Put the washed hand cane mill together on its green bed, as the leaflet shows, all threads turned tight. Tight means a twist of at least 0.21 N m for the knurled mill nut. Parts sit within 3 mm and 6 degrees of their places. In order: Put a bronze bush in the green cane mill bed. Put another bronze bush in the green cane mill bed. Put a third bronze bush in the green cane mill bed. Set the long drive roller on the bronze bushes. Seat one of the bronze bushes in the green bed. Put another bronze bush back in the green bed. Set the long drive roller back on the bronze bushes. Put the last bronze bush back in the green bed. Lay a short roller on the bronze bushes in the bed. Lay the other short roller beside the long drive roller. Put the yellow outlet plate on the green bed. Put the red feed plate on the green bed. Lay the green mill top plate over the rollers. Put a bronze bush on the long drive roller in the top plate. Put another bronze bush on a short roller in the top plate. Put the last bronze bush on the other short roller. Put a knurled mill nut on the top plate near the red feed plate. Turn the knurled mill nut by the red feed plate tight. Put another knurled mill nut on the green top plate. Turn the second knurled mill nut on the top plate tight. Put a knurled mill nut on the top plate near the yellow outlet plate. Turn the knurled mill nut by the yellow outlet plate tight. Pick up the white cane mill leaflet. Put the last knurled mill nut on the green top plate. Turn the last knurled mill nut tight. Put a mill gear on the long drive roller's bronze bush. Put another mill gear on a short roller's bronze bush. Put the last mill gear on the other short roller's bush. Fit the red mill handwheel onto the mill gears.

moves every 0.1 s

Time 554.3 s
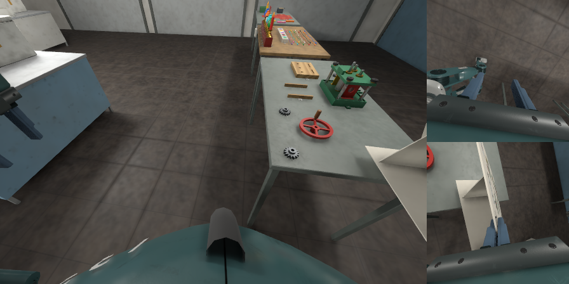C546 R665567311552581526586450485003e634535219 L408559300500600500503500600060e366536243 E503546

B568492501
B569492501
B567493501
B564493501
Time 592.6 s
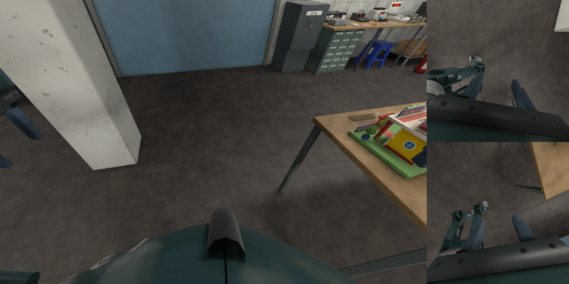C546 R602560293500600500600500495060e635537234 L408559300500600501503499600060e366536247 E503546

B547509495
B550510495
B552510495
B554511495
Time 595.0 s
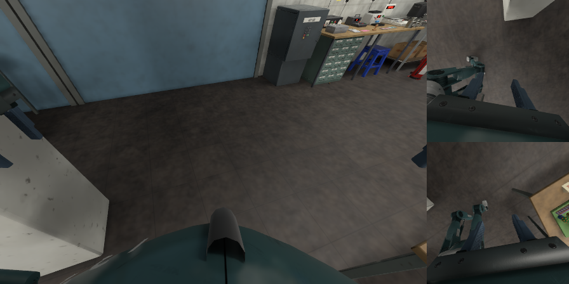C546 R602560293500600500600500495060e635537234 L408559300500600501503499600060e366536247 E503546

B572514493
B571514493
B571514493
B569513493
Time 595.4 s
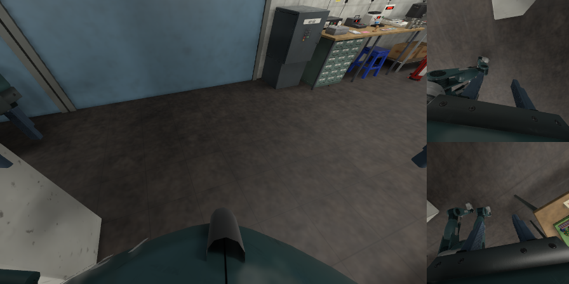C546 R602560293500600500600500495060e635537234 L408559300500600500503500600060e366536247 E503546

B568513493
B567513494
B564513494
B563512494
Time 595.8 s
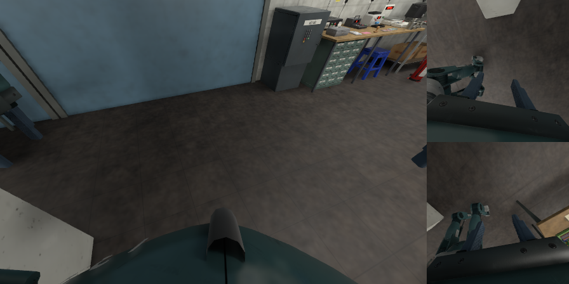C546 R602560293500600500600500495060e635537234 L408559300500600500503500600060e366536247 E503546

B561512494
B558511494
B557511494
B554511495
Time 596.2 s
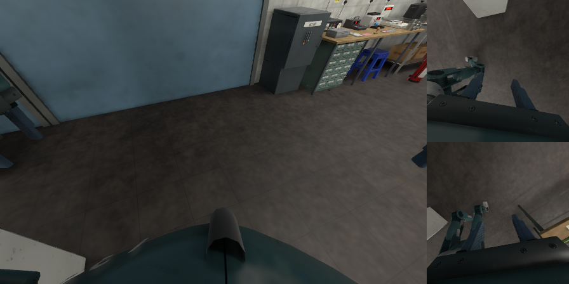C546 R602560293500600500600500495060e635537234 L408559300500600500503500600060e366536247 E503546

B551510495
B548509495
B546509496
B542509496
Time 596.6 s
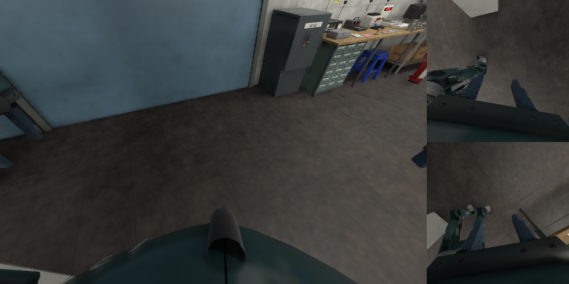C546 R602560293500600500600500495060e635537236 L408559300500600500503500600060e366536249 E503546

B540508496
B537507496
B534506497
B530506497
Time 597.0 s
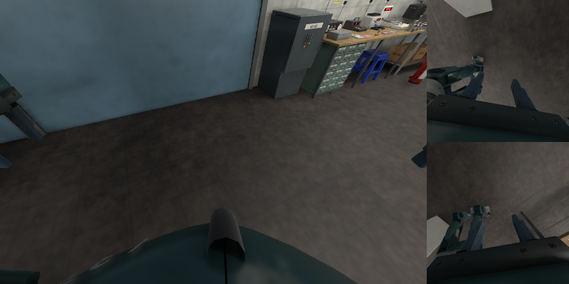C546 R602560293500600499600500495060e635537234 L408559300500600500503500600060e366536247 E503546

B527506498
B524505498
B520504498
B516503498
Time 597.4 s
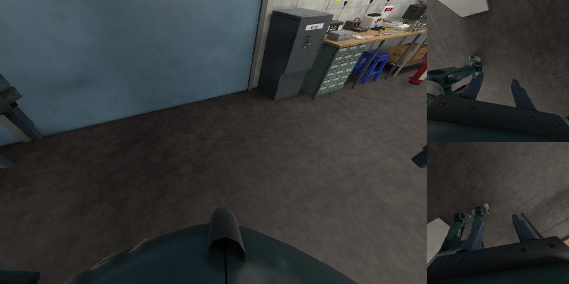C546 R602560293500600499600500495060e635537234 L408559300500600500503500600060e366536247 E503546

B513502499
B510502499
B506501499
B503501500
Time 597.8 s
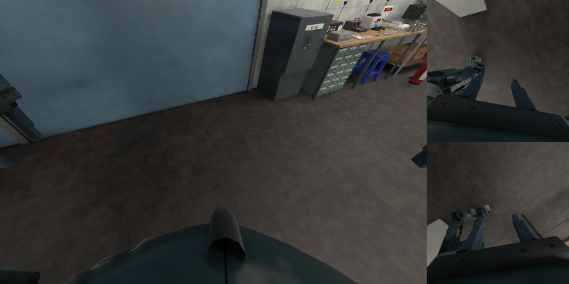C546 R602560293500600499600500495060e635537234 L408559300500600500503500600060e366536247 E503546

B502500500
B504499499
B508497497
B512496496
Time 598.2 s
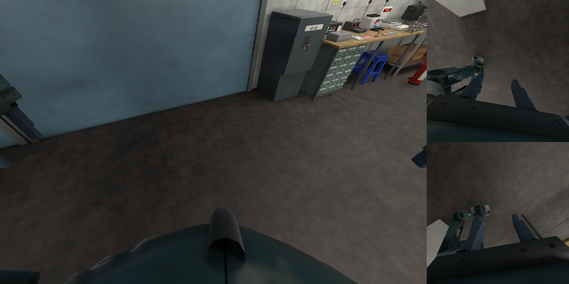C546 R602560293500600500600500495060e635537234 L408559300500600501503499600060e366536247 E503546

B516495495
B520494494
B523493492
B526492491
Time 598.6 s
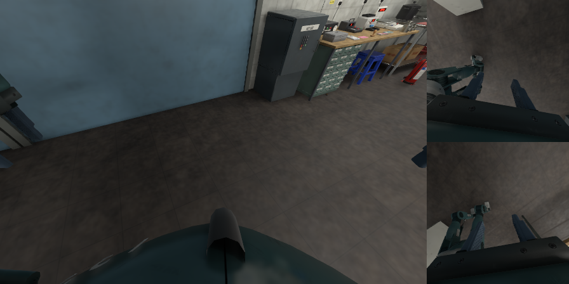C546 R602560293500600500600500495060e635537234 L408559300500600501503499600060e366536247 E503546

B529490490
B532489489
B535489489
B539488488
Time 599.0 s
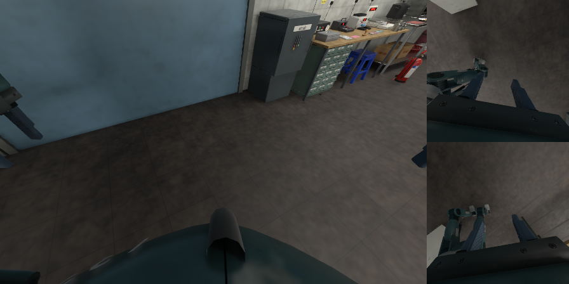C546 R602560293500600500600500495060e635537234 L408559300500600501503499600060e366536247 E503546

B542486486
B544485485
B547485484
B549484484
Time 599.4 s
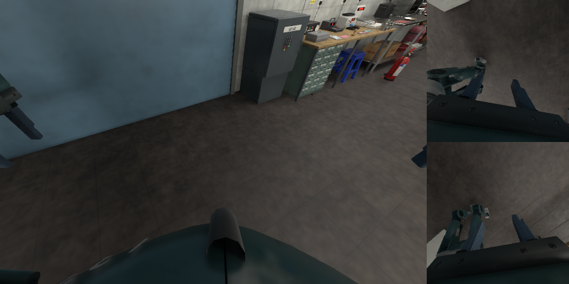C546 R602560293500600500600500495060e636537236 L408559300500600500503500600060e367536250 E503546

B552483483
B554482482
B558481481
B559480481
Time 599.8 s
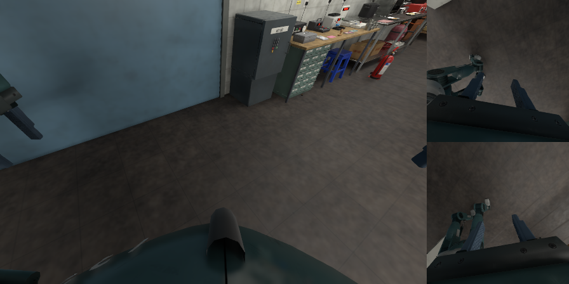C546 R602560293500600500600500495060e635537234 L408559300500600501503499600060e366536247 E503546

B561479480
B563479479
B564479478
B565478478
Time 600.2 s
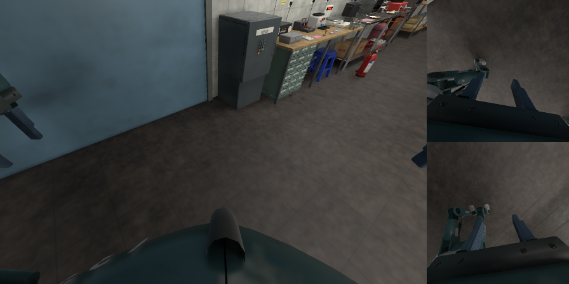C546 R602560293500600500600500495060e635537234 L408559300500600500503500600060e366536247 E503546

B567477478
B569477477
B570477477
B571476477
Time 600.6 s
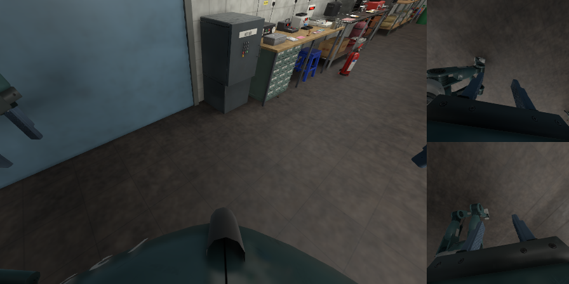C546 R602560293500600500600500495060e635537234 L408559300500600500503500600060e366536247 E503546

B571476477
B571476476
B571476476
B573475476
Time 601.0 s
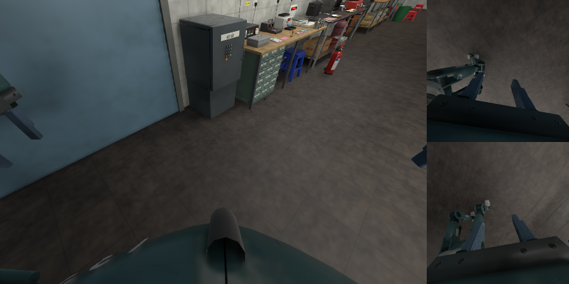C546 R602560293500600500600500495060e637537237 L408559300500600500503500600060e368536252 E503546

B573475476
B572476476
B572476476
B572476476
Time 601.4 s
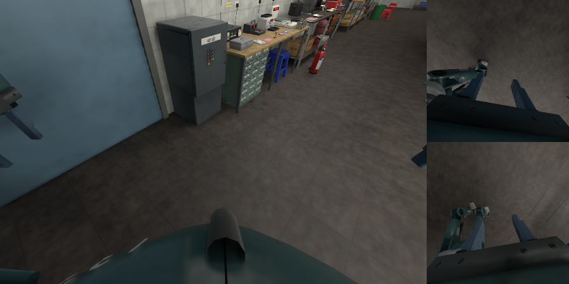C546 R602560293500600500600500495060e635537234 L408559300500600500503500600060e366536247 E503546

B571476476
B569477477
B569477477
B567477478
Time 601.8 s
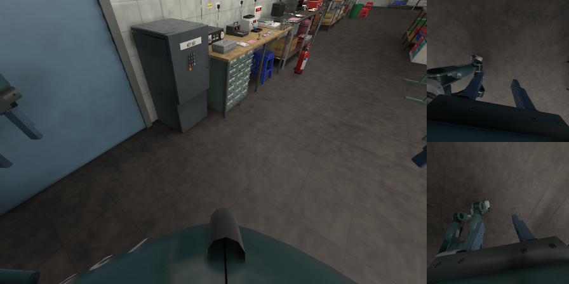C546 R602560293500600500600500495060e635537234 L408559300500600500503500600060e366536247 E503546

B565478479
B564479479
B562479479
B561479479
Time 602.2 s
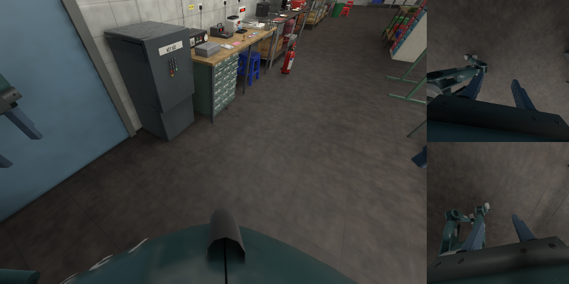C546 R602560293500600500600500495060e635537234 L408559300500600500503500600060e366536247 E503546

B559480481
B556482482
B554483482
B552483482
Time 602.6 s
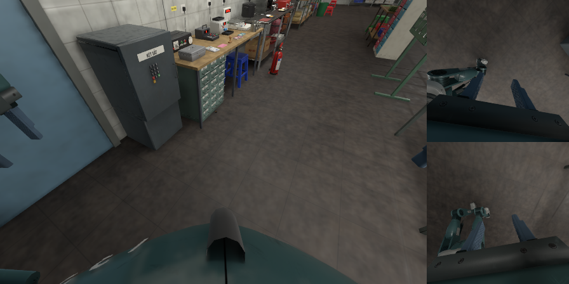C546 R602560293500600500600500495060e636537236 L408559300500600500503500600060e367536251 E503546

B550483484
B547484485
B544486485
B542487486
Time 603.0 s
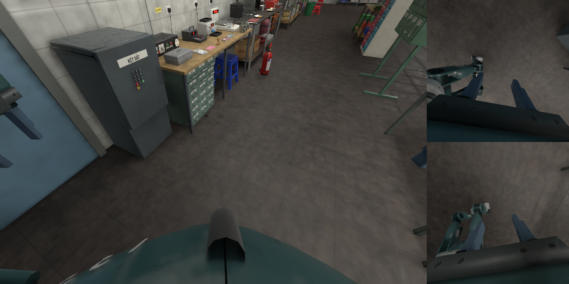C546 R602560293500600500600500495060e635537234 L408559300499600500503500600060e366536247 E503546

B539488487
B535488488
B531489490
B529491491
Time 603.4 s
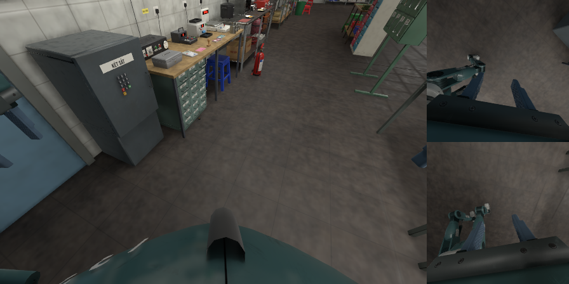C546 R602560293500600500600500495060e635537234 L408559300500600500503500600060e366536247 E503546

B526492492
B522493492
B518494494
B515495495
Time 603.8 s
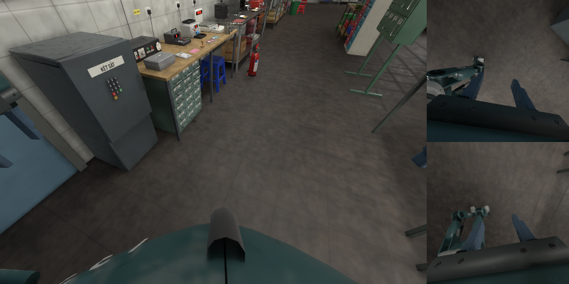C546 R602560293500600499600500495060e635537234 L408559300500600500503500600060e367536248 E503546

B512496496
B508498497
B504499499
hold
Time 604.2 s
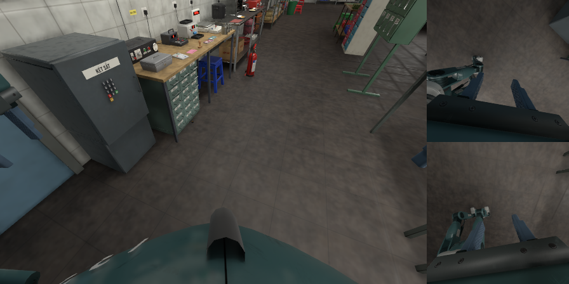C546 R602560293500600499600500495060e635537234 L408559300500600500503500600060e366536247 E503546

hold
hold
hold
hold
B503499500
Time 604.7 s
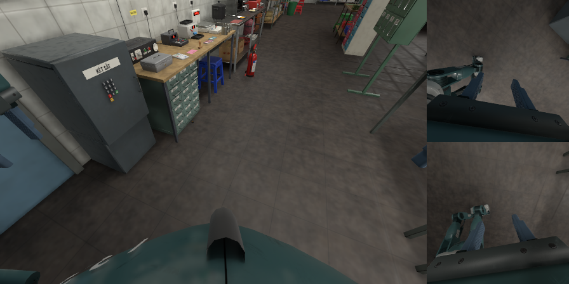C546 R602560293500600500600500495060e635537234 L408559300500600501503500600060e366536247 E503546

B507498500
B511496500
B514495500
B517494500
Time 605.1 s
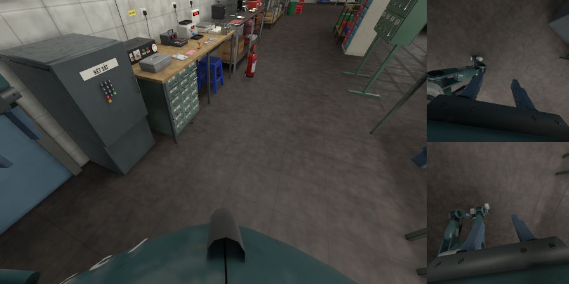C546 R602560293500600500600500495060e635537233 L408559300500600501503499600060e366536246 E503546

B521493500
B525492500
B528491500
B531490499
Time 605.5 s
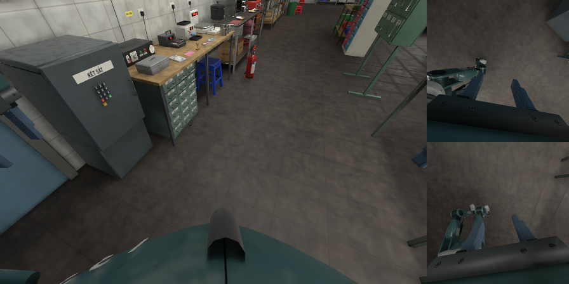C546 R602560293500600500600500495060e634537232 L408559300500600500503500600060e366536245 E503546

B534488499
B538487500
B540486500
B543486500
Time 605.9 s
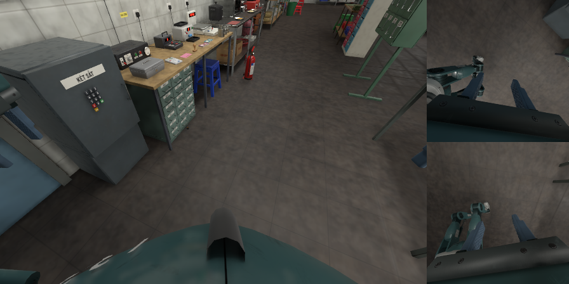C546 R602560293500600500600500495060e634537232 L408559300500600501503500600060e365536244 E503546

B547485500
B550483500
B551482499
B554482499
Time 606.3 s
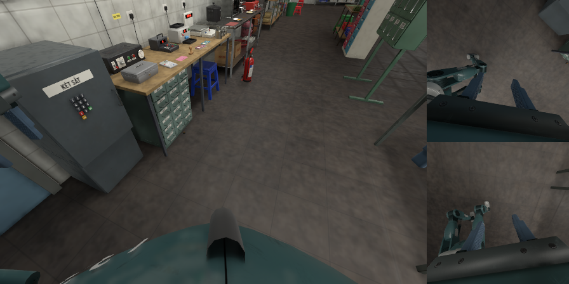C546 R602560293500600500600500495060e634537231 L408559300500600501503499600060e365536244 E503546

B556482500
B558480500
B562479500
B563479499
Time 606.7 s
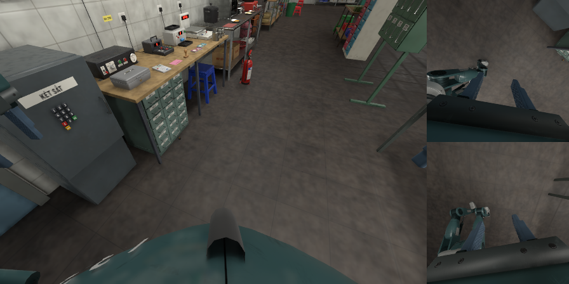C546 R602560293500600500600500495060e634537231 L408559300500600501503499600060e365536243 E503546

B565478499
B565478500
B568477500
B569477499
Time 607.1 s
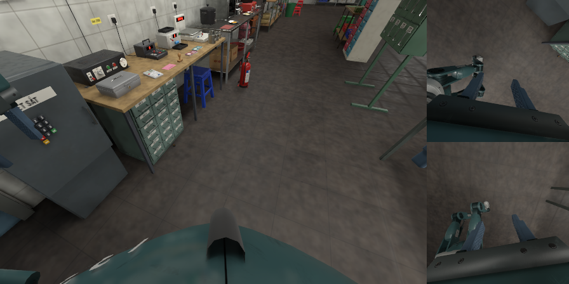C546 R602560293500600500600500495060e634537231 L408559300500600501503499600060e365536243 E503546

B571476499
B571476500
B571476500
B571476500
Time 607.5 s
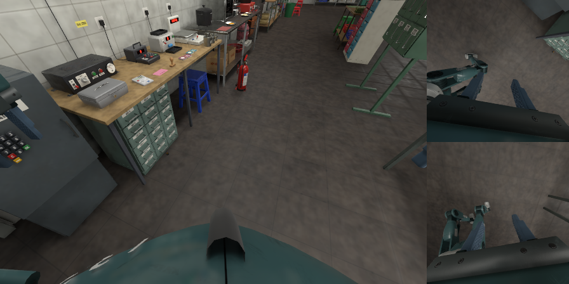C546 R602560293500600500600500495060e635537234 L408559300500600500503500600060e366536247 E503546

B572476499
B573476499
B573476499
B571476500
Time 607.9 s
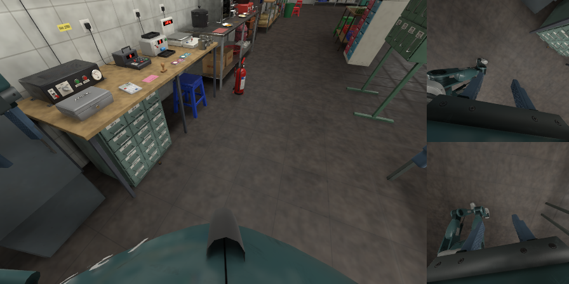C546 R602560293500600499600500495060e633537230 L408559300500600500503500600060e365536243 E503546

B570476500
B571476500
B570476499
B569477499
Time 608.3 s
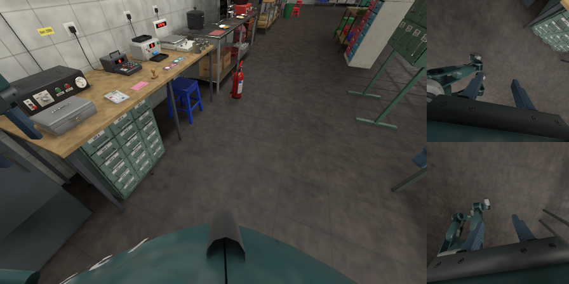C546 R602560293500600499600500495060e634537230 L408559300500600500503500600060e365536243 E503546

B567477500
B567477500
B566478500
B564479499
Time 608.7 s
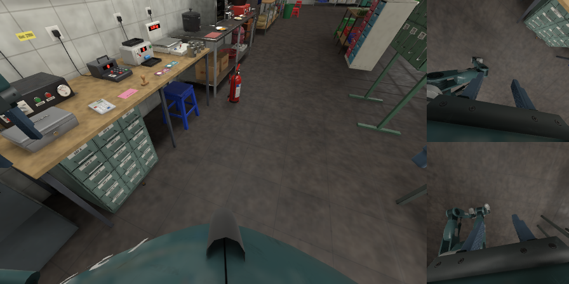C546 R602560293500600499600500495060e634537230 L408559300499600500503500600060e365536243 E503546

B563479499
B560480499
B558481500
B555481500
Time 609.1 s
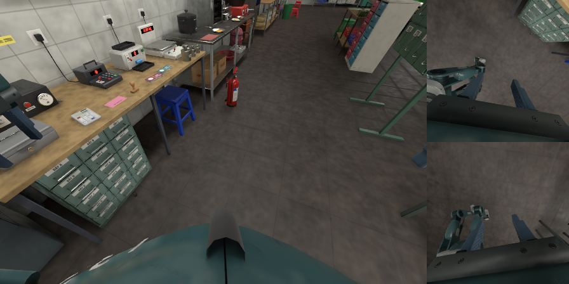C546 R602560293500600499600500495060e634537231 L408559300500600500503500600060e365536244 E503546

B553482500
B551483500
B548484500
B545485499
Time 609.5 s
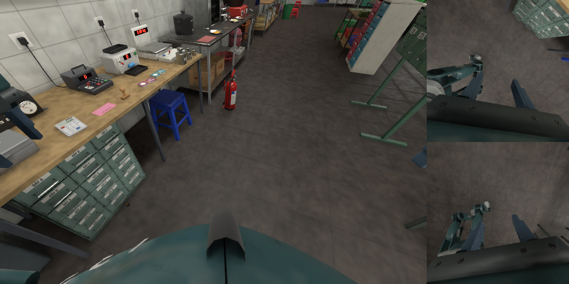C546 R602560293500600499600500495060e634537231 L408559300500600500503500600060e365536244 E503546

B542486499
B540486500
B536488500
B533489500
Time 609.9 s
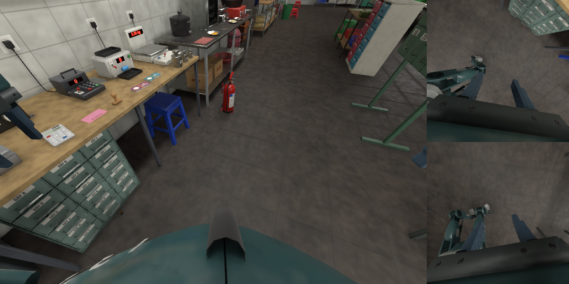C546 R602560293500600499600500495060e634537232 L408559300499600500503500600060e365536245 E503546

B530490500
B527491500
B523492500
B519493500
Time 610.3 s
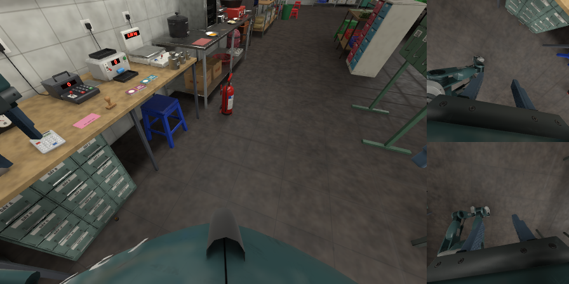C546 R602560293500600499600500495060e635537233 L408559300500600500503500600060e366536246 E503546

B516495500
B512496499
B509497500
B505498500
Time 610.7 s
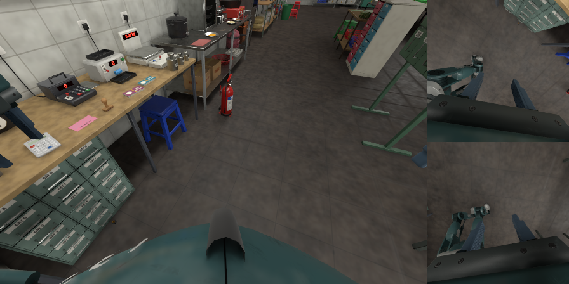C546 R602560293500600499600500495060e635537234 L408559300500600500503500600060e366536247 E503546

hold
B501499502
B502498507
B503497512
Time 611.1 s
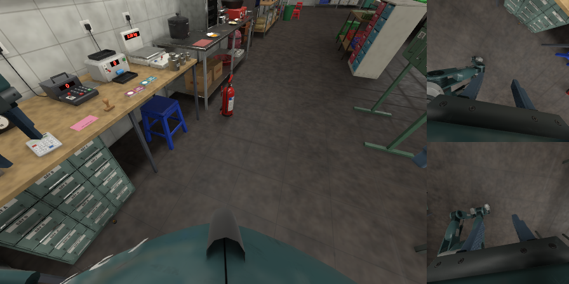C546 R602560293500600500600500495060e635537233 L408559300500600500503500600060e366536247 E503546

B504496516
B505494519
B506493523
B507492528
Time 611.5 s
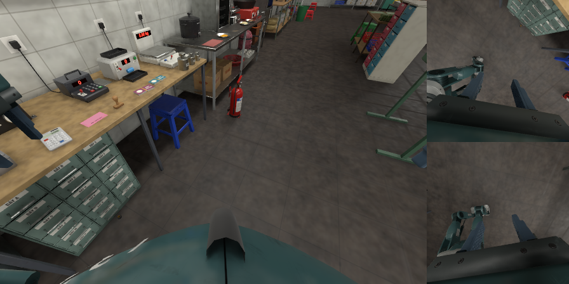C546 R602560293500600500600500495060e635537232 L408559300500600501503499600060e366536248 E503546

B509491532
B510490536
B510489540
B511488544
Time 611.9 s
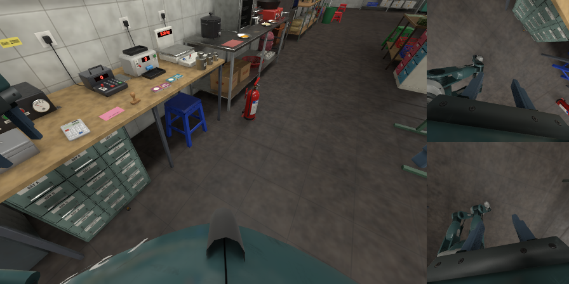C546 R602560293500600499600500495060e634537231 L408559300500600500503500600060e366536248 E503546

B512487547
B514486551
B515485554
B515484557
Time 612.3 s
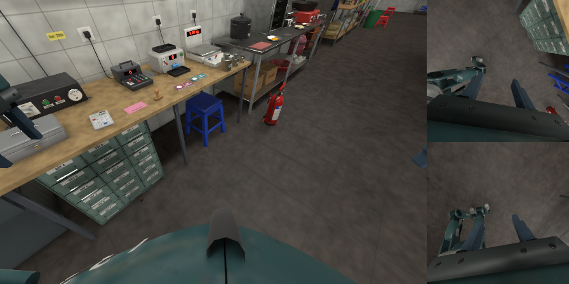C546 R602560293500600499600500495060e634537230 L408559300500600501503499600060e366536249 E503546

B516483560
B517482563
B518482567
B519481570
